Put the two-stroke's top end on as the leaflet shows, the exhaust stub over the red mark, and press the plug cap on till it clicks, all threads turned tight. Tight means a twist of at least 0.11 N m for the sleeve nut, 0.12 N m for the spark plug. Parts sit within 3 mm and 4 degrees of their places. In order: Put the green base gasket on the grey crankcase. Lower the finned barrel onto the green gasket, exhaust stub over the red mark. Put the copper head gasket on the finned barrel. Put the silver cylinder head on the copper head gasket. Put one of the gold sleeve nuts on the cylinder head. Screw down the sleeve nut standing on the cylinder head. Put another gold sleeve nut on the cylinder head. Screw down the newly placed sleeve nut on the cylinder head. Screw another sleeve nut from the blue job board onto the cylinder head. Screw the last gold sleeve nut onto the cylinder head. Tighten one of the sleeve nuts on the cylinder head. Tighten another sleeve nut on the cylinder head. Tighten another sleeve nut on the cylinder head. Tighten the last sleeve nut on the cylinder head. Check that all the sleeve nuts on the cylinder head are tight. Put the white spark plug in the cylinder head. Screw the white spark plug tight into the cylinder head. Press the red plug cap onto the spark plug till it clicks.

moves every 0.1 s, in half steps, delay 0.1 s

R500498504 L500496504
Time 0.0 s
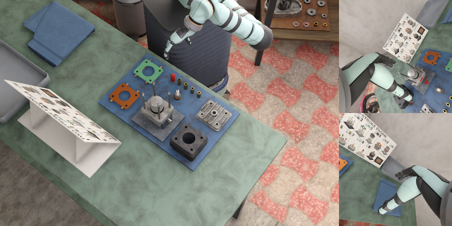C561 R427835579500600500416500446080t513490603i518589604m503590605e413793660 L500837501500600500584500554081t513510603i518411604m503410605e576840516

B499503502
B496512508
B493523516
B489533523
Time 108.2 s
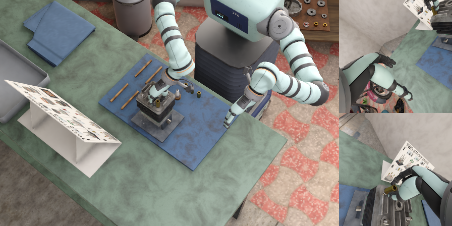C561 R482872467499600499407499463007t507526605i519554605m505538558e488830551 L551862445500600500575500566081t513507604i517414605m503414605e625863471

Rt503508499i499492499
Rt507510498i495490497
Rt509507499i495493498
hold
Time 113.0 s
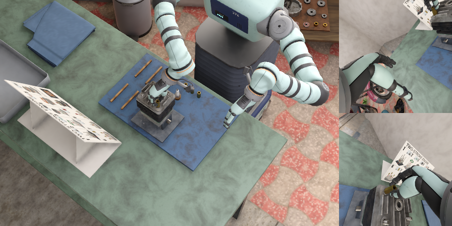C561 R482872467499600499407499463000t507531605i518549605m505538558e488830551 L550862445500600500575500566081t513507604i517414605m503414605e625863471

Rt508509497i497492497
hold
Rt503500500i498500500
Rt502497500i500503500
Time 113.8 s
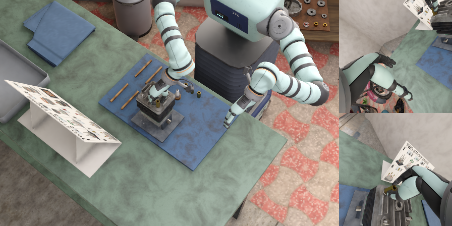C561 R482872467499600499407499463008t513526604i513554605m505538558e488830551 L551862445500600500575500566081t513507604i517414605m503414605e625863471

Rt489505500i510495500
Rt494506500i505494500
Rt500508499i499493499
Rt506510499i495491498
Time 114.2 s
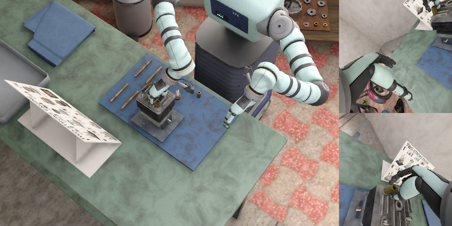C561 R482872467499600499407499463001t502530604i524550605m505538558e488830551 L551862445500600500575500566081t513507604i517414605m503414605e625863471

Rt508509498i495491497
Rt509505499i497494498
Ri497495498
hold
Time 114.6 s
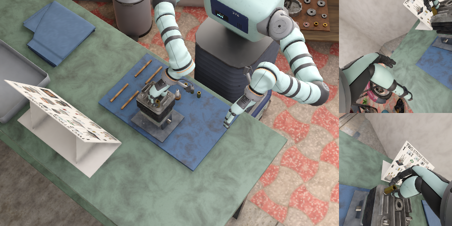C561 R482872467499600499407499463000t504533604i521547605m505538558e488830551 L551862445500600500575500566081t513507604i517414605m503414605e625863471

R500498504t508507498i496494497
Rt508507497
Rt509508497i497493497
Ri497492497
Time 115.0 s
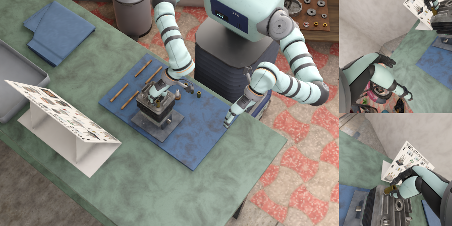C561 R482872467499600499407499463001t507530604i517550605m505538558e488830551 L551862445500600500575500566081t513507604i517414605m503414605e625863471

hold
Rt506510497
Rt502498500i499502500
Rt502496500i500505500
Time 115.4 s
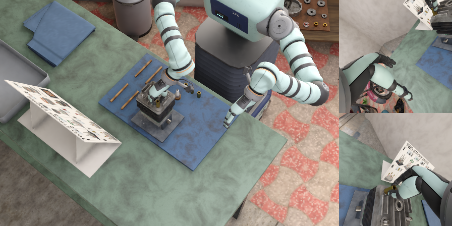C561 R482873467499600499407499463003t512529605i513551605m505538558e488830551 L550862445500600500575500566081t513507604i517414605m503414605e625863471

Rt500496500
Rt496498500i504502500
Rt491501500i508499500
Rt489504500i510496500
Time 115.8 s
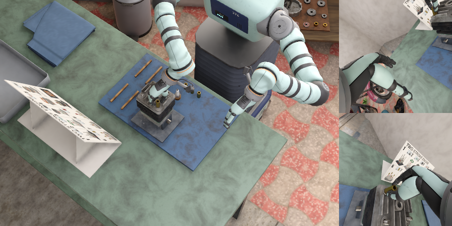C561 R482873467499600499407499463008t511525605i515555605m505538558e488830551 L551862445500600500575500566081t513507604i517414605m503414605e625863471

Rt492506500i507494500
Rt498507499i502493499
Rt505509498i497491498
Rt508510498i495490497
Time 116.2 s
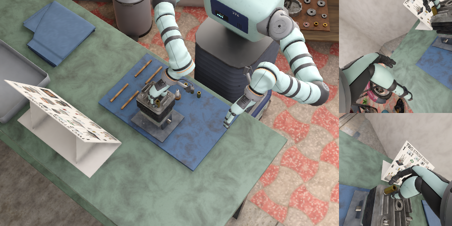C561 R482873467499600499407499463000t502532604i523548605m505538558e488830551 L551862445500600500575500566081t513507604i517414605m503414605e625863471

Rt508506499i496494498
Rt508505499
Ri497495498
Rt509506498
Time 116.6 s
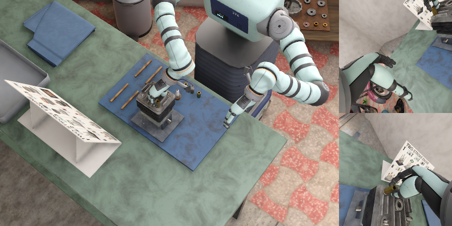C561 R482873467499600499407499463000t505532604i520547605m505538558e488830551 L551862445500600500575500566081t513507604i517414605m503414605e625863471

Ri497494498
Rt509508497i497493497
Ri496493497
Rt508509497
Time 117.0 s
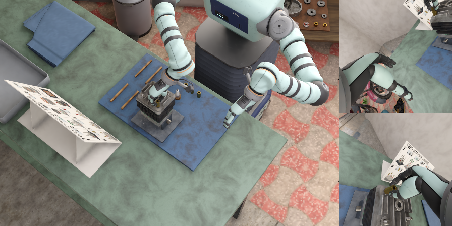C561 R482873467499600499407499463001t509530604i517550605m505538558e488830551 L550862445500600500575500566081t513507604i517414605m503414605e625863471

hold
Rt503500500i498501500
Rt502496500i499504500
Ri499504500
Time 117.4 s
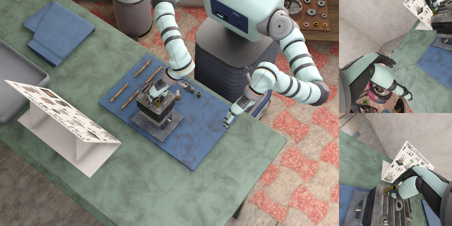C561 R482873467499600499407499463003t512529605i513551605m505538558e488830551 L550862445500600500575500566081t513507604i517414605m503414605e625863471

Rt498497500i502503500
Rt493499500i507500500
Rt489503500i510497500
Rt490505500i510495500
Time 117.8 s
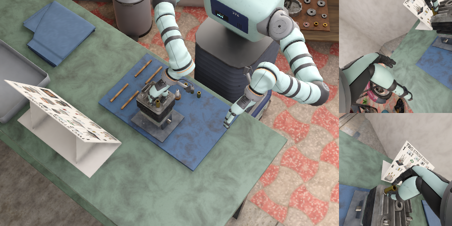C561 R482873467499600499407499463009t511525605i515555605m505538558e488830551 L551862445500600500575500566081t513507604i517414605m503414605e625863471

Rt495507499i504494499
Rt503508499i499492498
Rt507510498i495490497
Rt509507499i495493498
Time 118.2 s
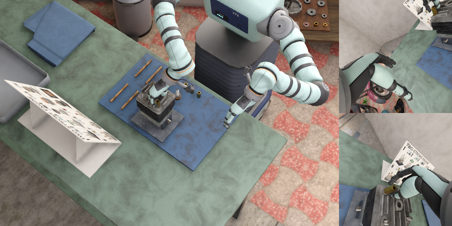C561 R482873467499600499407499463000t503532604i523548604m505538558e488830551 L551862445500600500575500566081t513507604i517414605m503414605e625863471

hold
Rt508505499
Rt508506498i497494498
Rt508507498
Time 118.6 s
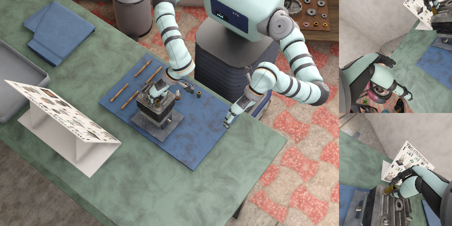C561 R482872467499600499407499463000t505532604i520548605m505538558e488830551 L551862445500600500575500566081t513507604i517414605m503414605e625863471

Rt508508497i496494497
Rt508508497
Rt508509497i497492497
hold
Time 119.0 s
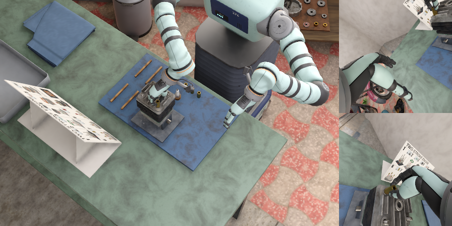C561 R482873467499600499407499463002t509530604i515550605m505538558e488830551 L550862445500600500575500566081t513507604i517414605m503414605e625863471

Rt504500500i498500500
Rt503498500i499502500
Rt502496500i499504500
Rt500497499i501503499
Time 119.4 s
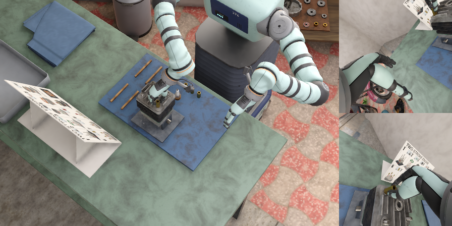C561 R482873467499600499407499463005t513528605i513553605m505538558e488830551 L550862445500600500575500566081t513507604i517414605m503414605e625863471

Rt495498500i505502500
Rt490501500i509499500
Rt489505500i510496500
Rt492506500i506494500
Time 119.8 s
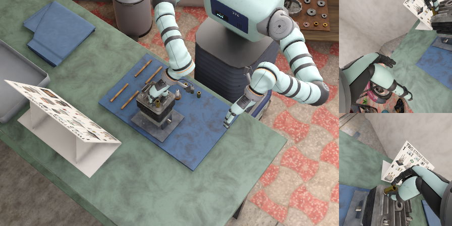C561 R482873467499600499407499463008t507526605i520554605m505538558e488830551 L551862445500600500575500566081t513507604i517414605m503414605e625863471

Rt499508499i501493499
Rt505509499i496491498
Rt508510498i495490497
Rt508506499i496494498
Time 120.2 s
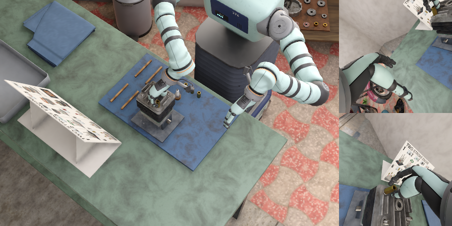C561 R482873467499600499407499463000t503533604i522547604m505538558e488830551 L551862445500600500575500566081t513507604i517414605m503414605e625863471

Rt508505499i497495498
Rt508505499i497495498
Rt509506498
Ri497494497
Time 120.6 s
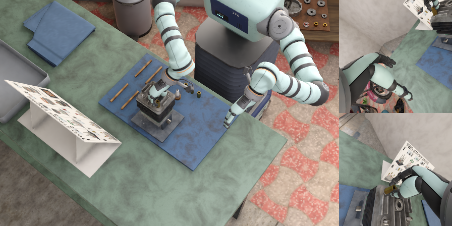C561 R482873467499600499407499463000t505532604i520548605m505538558e488830551 L551862445500600500575500566081t513507604i517414605m503414605e625863471

Rt509508497i497493497
Ri496492497
hold
Rt507510497
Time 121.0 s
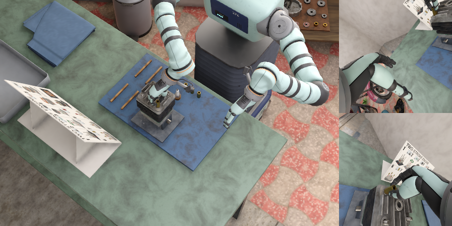C561 R482873467499600499407499463002t510529605i515550605m505538558e488830551 L550862445500600500575500566081t513507604i517414605m503414605e625863471

Rt503499500i499501500
Rt502496500i499504500
Rt501496499i500504499
R500498504t497497499i503503499
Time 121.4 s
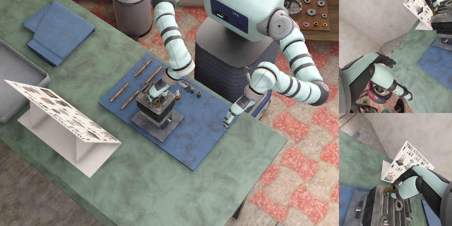C561 R482873467499600499407499463006t513527605i513553605m505538558e488830551 L550862445500600500575500566081t513507604i517414605m503414605e625863471

Rt492500500i508500500
Rt489504500i510497500
Rt490505500i509495500
Rt496507500i503494500
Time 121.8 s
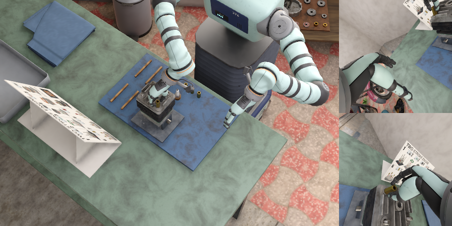C561 R482873467499600499407499463007t506526604i520554605m505538558e488830551 L551862445500600500575500566081t513507604i517414605m503414605e625863471

Rt504509499i498492499
Rt508510499i495490498
Rt509506499
Ri497495498
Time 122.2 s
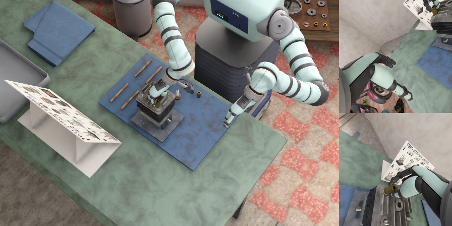C561 R482873468499600499407499463000t504533604i522547605m505538558e488830551 L551862445500600500575500566081t513507604i517414605m503414605e625863471

Ri497495498
Rt508506498i496495497
Ri496494497
Rt509508497i496494497
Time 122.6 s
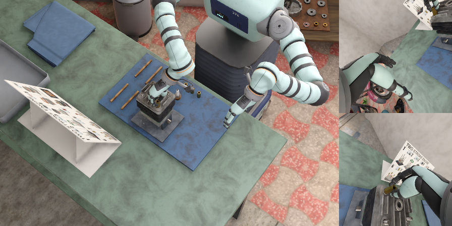C561 R482873467499600499407499463000t506531604i519549605m505538558e488830551 L550862445500600500575500566081t513507604i517414605m503414605e625863471

Ri497493497
Rt508509497
Ri499491497
Rt503500500i498500500
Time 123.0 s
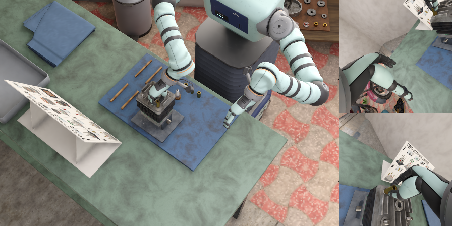C561 R482873467499600499407499463002t510529605i515551605m505538558e488830551 L550862445500600500575500566081t513507604i517414605m503414605e625863471

Rt503497500i499503500
Rt502496500i499505500
Rt499497499i501503499
Rt494499500i506501500
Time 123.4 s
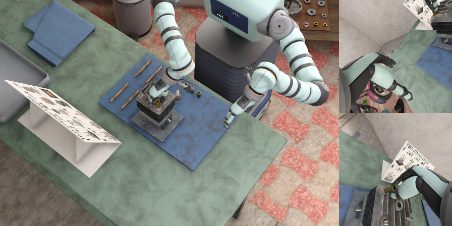C561 R482873467499600499407499463007t513526605i513554605m505538558e488830551 L551862445500600500575500566081t513507604i517414605m503414605e625863471

Rt490502500i509498500
Rt490505500i510495500
Rt494506500i505494500
Rt501508499i500492499
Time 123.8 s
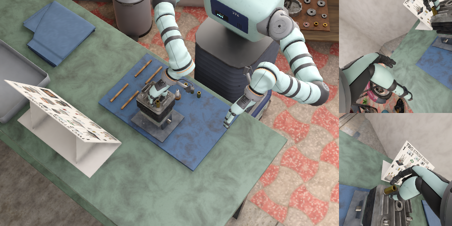C561 R482873467499600499407499463004t503528605i523552605m505538558e488830551 L550862445500600500575500566081t513507604i517414605m503414605e625863471

Rt506510499i495491498
Rt508510498i495491497
Rt508506499i496495498
hold
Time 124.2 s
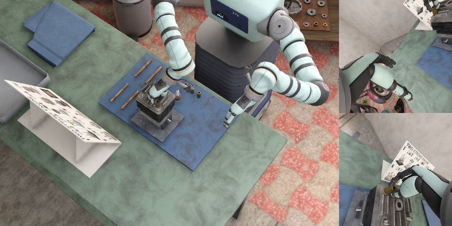C561 R482873467499600499407499463000t504533604i521547605m505538558e488830551 L551862445500600500575500566081t513507604i517414605m503414605e625863471

Rt508506498
Rt508507498i497494498
Rt509508497i497494497
Ri497493497
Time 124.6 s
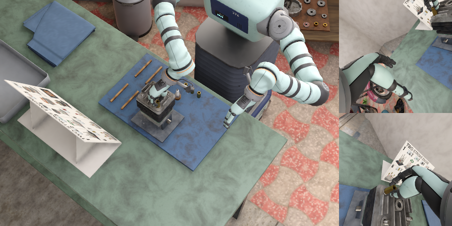C561 R482873467499600499407499463000t507531605i518549605m505538558e488830551 L550862445500600500575500566081t513507604i517414605m503414605e625863471

Rt508509497i497492497
hold
hold
Rt503499500i499502500
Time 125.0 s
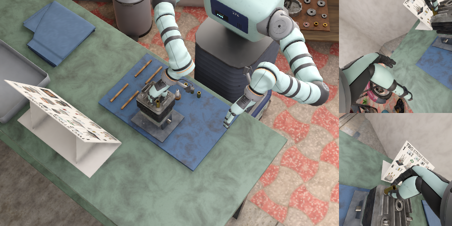C561 R482873467499600499407499463002t511529605i514551605m505538558e488830551 L550862445500600500575500566081t513507604i517414605m503414605e625863471

Rt502496500i499505500
Rt501496499
Rt496498499i503502499
Rt491501500i508499500
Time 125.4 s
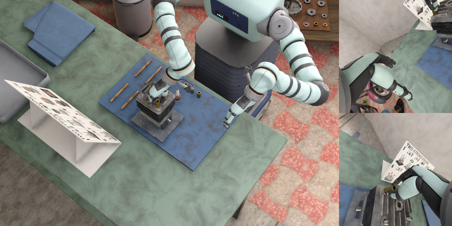C561 R482873467499600499407499463008t513526604i513555605m505538558e488830551 L551862445500600500575500566081t513507604i517414605m503414605e625863471

Rt489504500i511496500
Rt492506500i508495500
Rt498507499i502493499
Rt505509499i497491498
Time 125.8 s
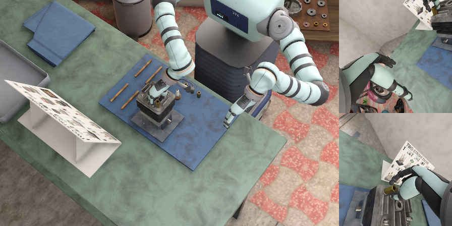C561 R482873467499600499407499463004t503528604i524552605m505538558e488830551 L550862445500600500575500566081t513507604i517414605m503414605e625863471

Rt508510499i495490498
Rt509506500i496494499
R500498504t508505499
Rt508506498i497495497
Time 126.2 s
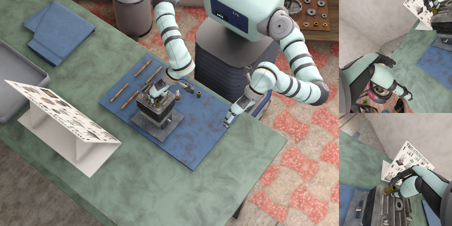C561 R482873468499600499407499463000t505532605i521547605m505538558e488830551 L551862445500600500575500566081t513507604i517414605m503414605e625863471

Rt508506498i497494497
Ri496494497
Rt508508497i496493497
Rt508508497i496493497
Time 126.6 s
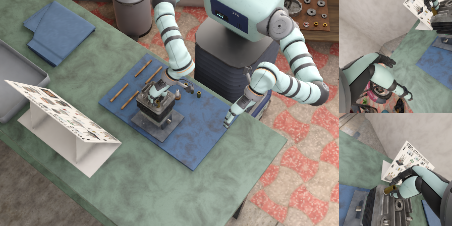C561 R482873467499600499407499463000t507531605i519549605m505538558e488830551 L550862445500600500575500566081t513507604i517414605m503414605e625863471

Rt508509497
hold
Rt503499500i499501500
Rt502496500i499503500
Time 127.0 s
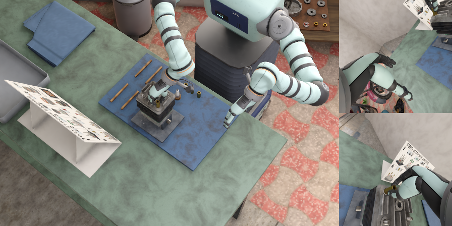C561 R482873467499600499407499463002t512529605i514551605m505538558e488830551 L550862445500600500575500566081t513507604i517414605m503414605e625863471

Rt501496500i499504500
Rt498497499i502503499
Rt493500500i507500500
Rt489503500i510497500
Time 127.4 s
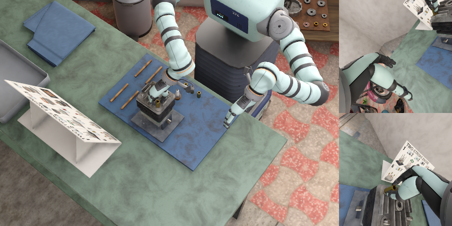C561 R482873467499600499407499463008t513526604i513555605m505538558e488830551 L551862445500600500575500566081t513507604i517414605m503414605e625863471

Rt489505500i509495500
Rt495506499i504494499
Rt503508499i499492499
Rt507510499i495490498
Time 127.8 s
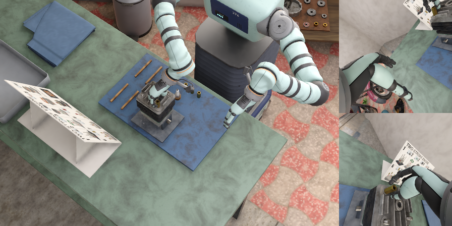C561 R482873467499600499407499463001t502530604i524549605m505538558e488830551 L551862445500600500575500566081t513507604i517414605m503414605e625863471

Rt509507499i495493498
hold
hold
Rt508506498i497494497
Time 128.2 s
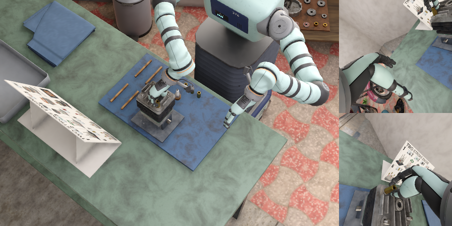C561 R482873467499600499407499463000t505532604i520548605m505538558e488830551 L551862445500600500575500566081t513507604i517414605m503414605e625863471

Rt508507498
Rt508507497i496493497
Rt508508497
Rt508509497i497492497
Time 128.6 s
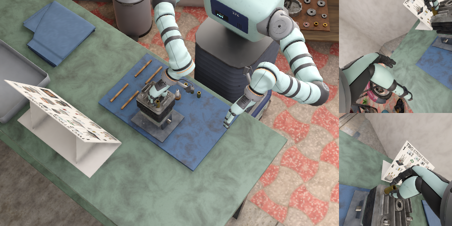C561 R482873467499600499407499463001t508530604i517550605m505538558e488830551 L550862445500600500575500566081t513507604i517414605m503414605e625863471

hold
Rt503500500i498500500
Rt502498500i499502500
Rt502496500i500504500
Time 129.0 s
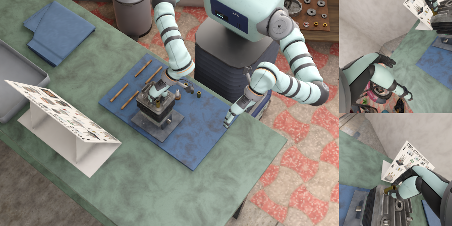C561 R482873467499600499407499463003t512529605i513551605m505538558e488830551 L550862445500600500575500566081t513507604i517414605m503414605e625863471

Rt500496499
Rt495498500i505502500
Rt490502500i509498500
Rt489505500i510495500
